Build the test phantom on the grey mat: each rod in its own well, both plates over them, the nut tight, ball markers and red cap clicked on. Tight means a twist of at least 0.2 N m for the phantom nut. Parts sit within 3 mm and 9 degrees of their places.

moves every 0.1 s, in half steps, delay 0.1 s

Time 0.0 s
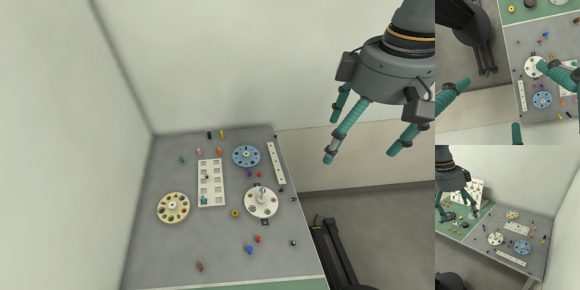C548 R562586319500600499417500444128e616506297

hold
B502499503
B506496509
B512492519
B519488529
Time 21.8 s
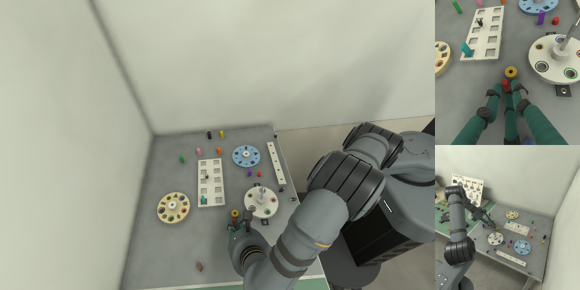C548 R501673312483573566574466557021e545578293

R500498500
R501494496
R502486487
R504480478499502502503
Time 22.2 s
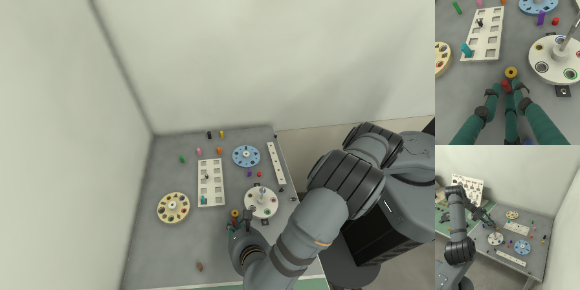C548 R501672312483573566574465557026e545577292

R505482480492508507500
R503486489484516511500
R503490495479522512500
R502488493477526513500
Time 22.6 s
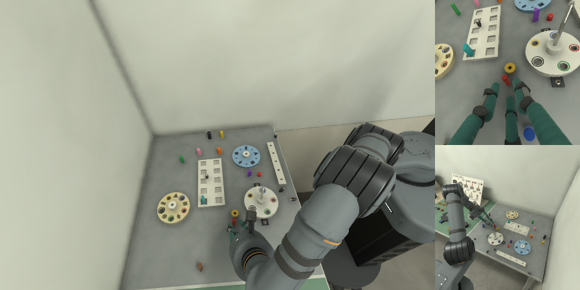C548 R502668308484577562581474553030e547573295

R502486493475528514500
R501486498475528514500
R499488504477528513500
R498490507476528511500
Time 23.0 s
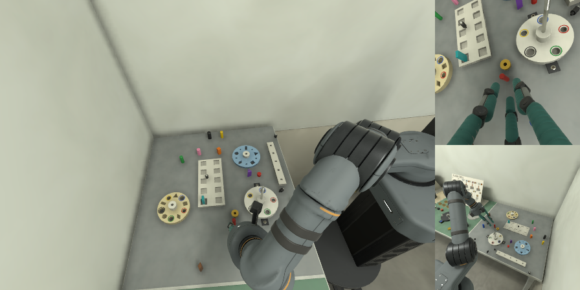C548 R503665307487586550592492539030e548567303

R498490507476530509500
R498492509477530507500e502486551
R497494511477530507500
R496494514477530507500
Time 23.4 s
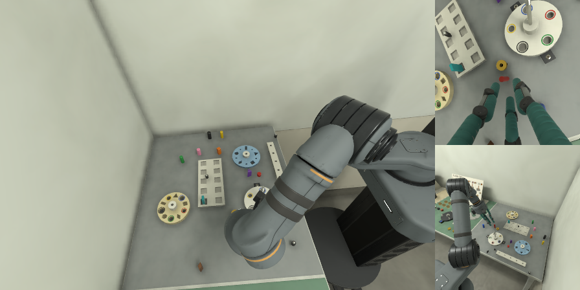C548 R502664309490592537598503518030e548563313

R498494513476532505500
R497496511478532504500
R496498514478532502500
R498500513478532502500
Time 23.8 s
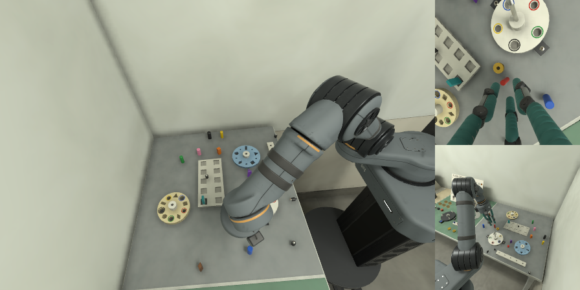C548 R501662312494597524599508493030e548561323

R496500514479532500500
R498500513479532500500
R497504511479532498500
R499508511480530497500
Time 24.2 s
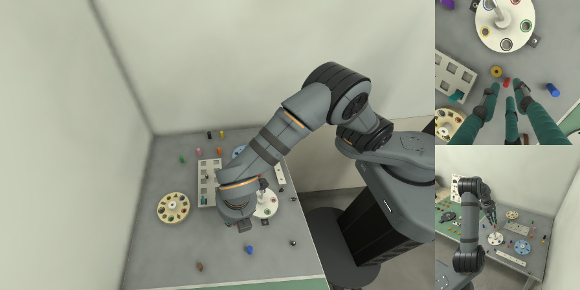C548 R501663314497600509595505468030e548559331

R498508507487524498500
R499508502491516498500
hold
R500500500498502501500
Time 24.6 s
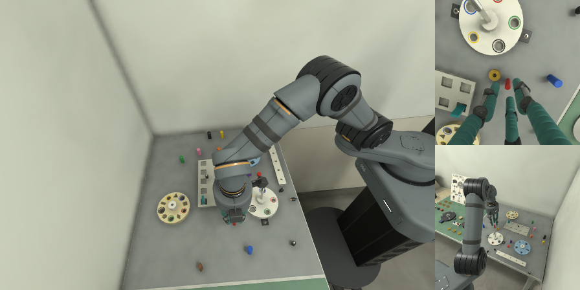C548 R500664315500600500589500454030e547560335

hold
hold
R500516500
R500532500
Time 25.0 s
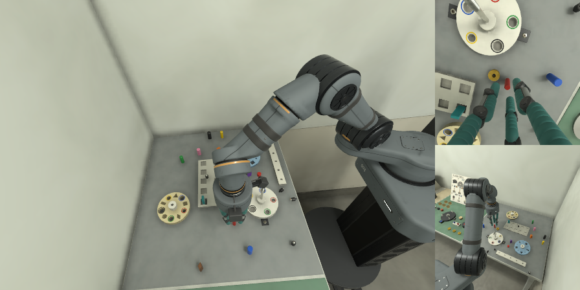C548 R500664315499600500589500454030e547560335

R500534500
R500524500
hold
R502502499
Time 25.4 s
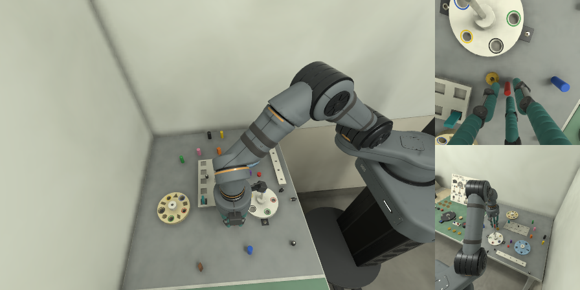C548 R500670315500600500589500454030e545563334

hold
R500502500500500500477
hold
hold
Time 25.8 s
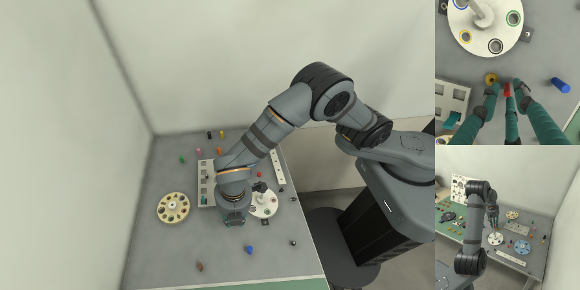C548 R500671315500600500589500454027e545563334

hold
hold
hold
hold
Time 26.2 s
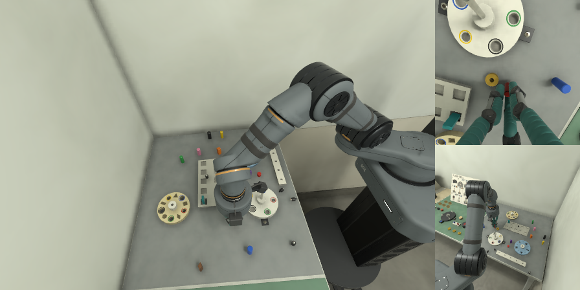C548 R500671315500600500589500454011e545563334

hold
R500496500
R504482501
R513468502500502500500
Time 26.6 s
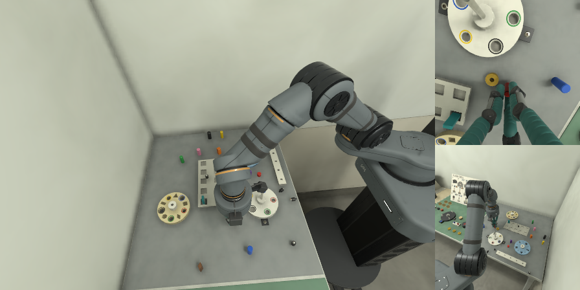C548 R500669315500600500589500454011e545562334

R540464503499504498500
R568468503499506498500
R587478506500508500500
R598488509499508498500
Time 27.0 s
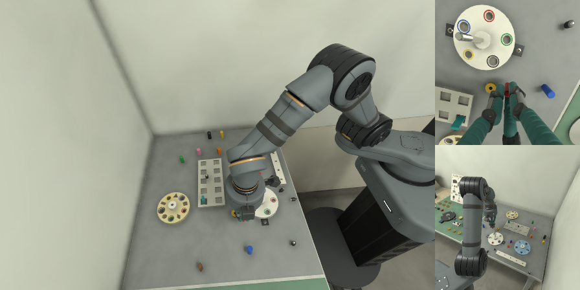C548 R513663316499600500587501450011e556553338

R598496521501508498500
R592500536501508498500
R574504553499508496500
R554508563499508496500
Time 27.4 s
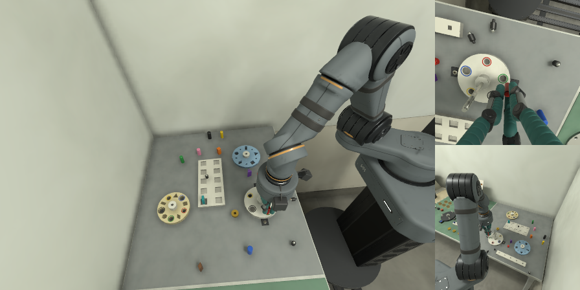C548 R532662324499600500583501445011e569546344

R529512558
R512514542501504498500
R502510520
hold
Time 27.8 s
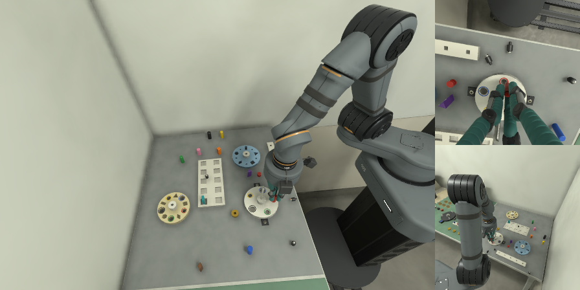C548 R536665333501600500582499442011e570546349

hold
hold
R502504506
R503508510
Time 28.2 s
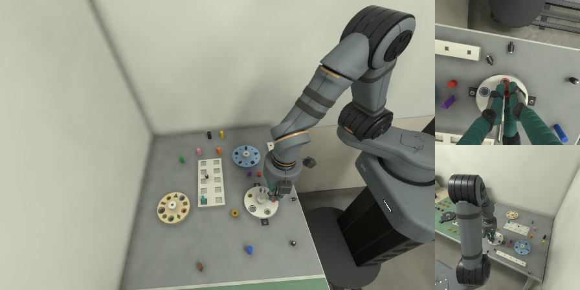C548 R536665333500600500582500442011e570546349

R502510508
R501512504
R500516500
R502518499
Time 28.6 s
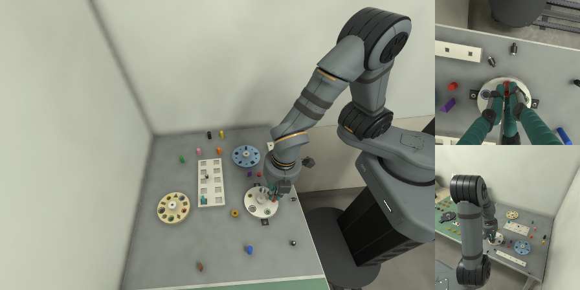C548 R536668335501600500582500442011e568547349

R500512500
hold
hold
R500500500500500500510
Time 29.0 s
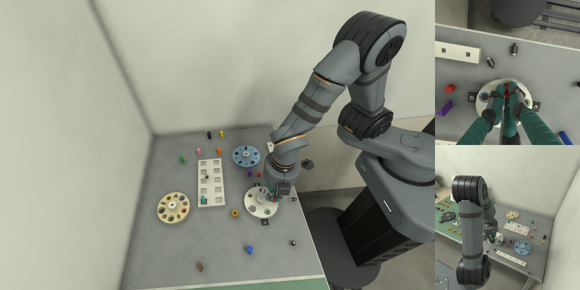C548 R536669335500600500582500442011e567547349

R500500500500500500509
hold
hold
R500498500
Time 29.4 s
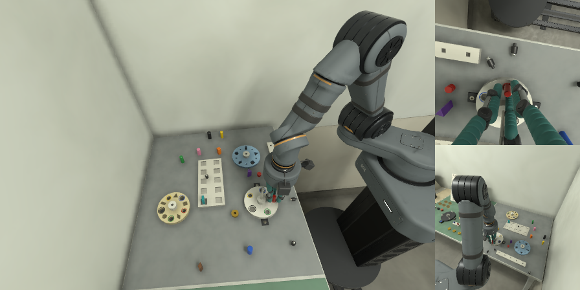C548 R536669335500600500582500442020e567547349

R500484500
R499468496500500500514
R497466482
R490474465500500500500
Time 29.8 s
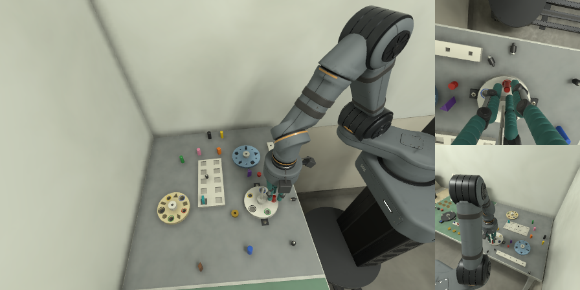C548 R536664333500600500582500442027e570545349

R476482440
R462490421
R452496414
R446498416
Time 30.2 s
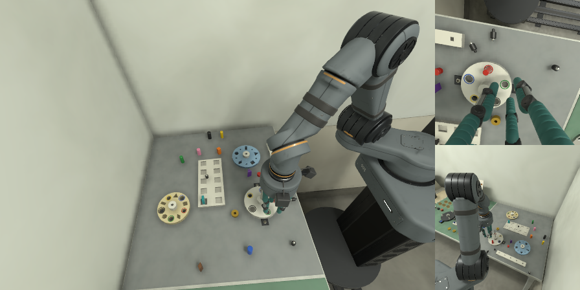C548 R529661318501600500582500442034e566547340

R441500419
R440502424
R441504426
R447506432
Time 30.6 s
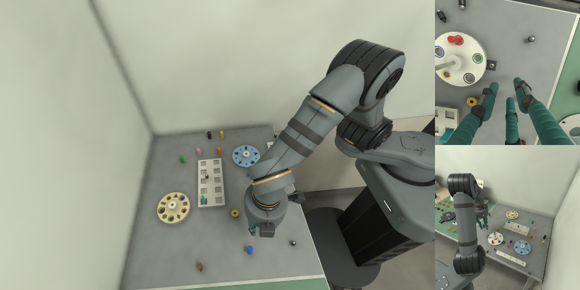C548 R517662301501600500582499442034e556554327

R460512449
R475514470
R488510487
hold
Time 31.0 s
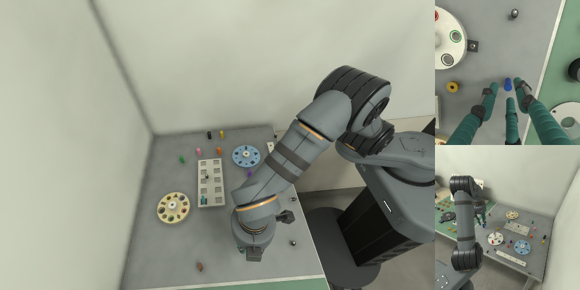C548 R511664293501600500582499442034e551558321

hold
hold
R502514501
R502530501
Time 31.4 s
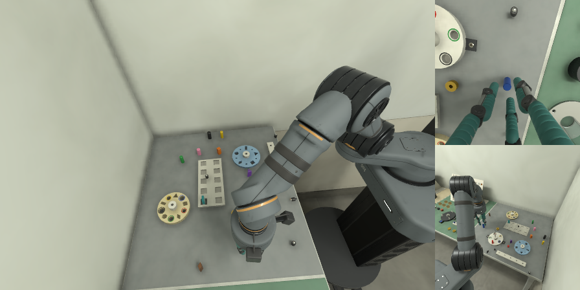C548 R511665293500600500582500442034e551558321

R502532501
R502524499
hold
R500502500
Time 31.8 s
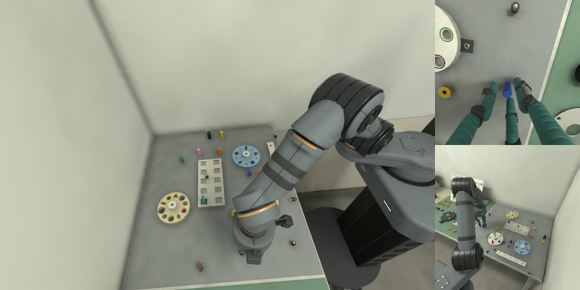C548 R511670293500600500582500442034e550561320

hold
R500500500500500500475
hold
R500500500
hold
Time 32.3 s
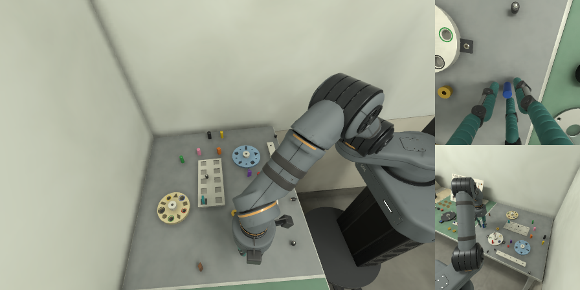C548 R511670293500600500582500442026e550561320

hold
hold
hold
hold
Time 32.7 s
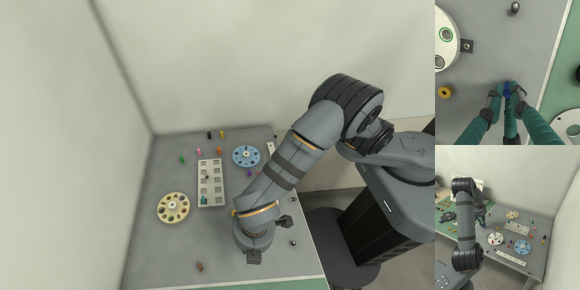C548 R511670293500600500582500442015e550561320

R498498501
R491484505
R481472514
R461468538
R444474564500500500500
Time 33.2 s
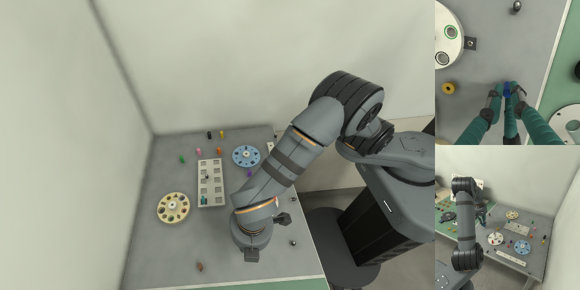C548 R508666295500600500582500442015e549559323

R442482588
R454488601
R477492607e498500571
R498494609
